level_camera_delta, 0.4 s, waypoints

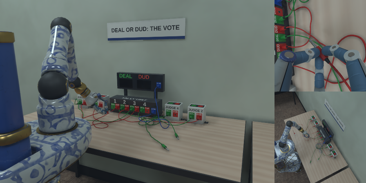R -202 405 1313, 63 75 21, -71 66 -24, 8, tips 0 -10 143, 12 5 144, -13 5 144. Base. Camera 489, 0 21 98, 100 2 0

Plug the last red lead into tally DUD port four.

R625502518501444498492t500502499i490499495m511499495 B500500500
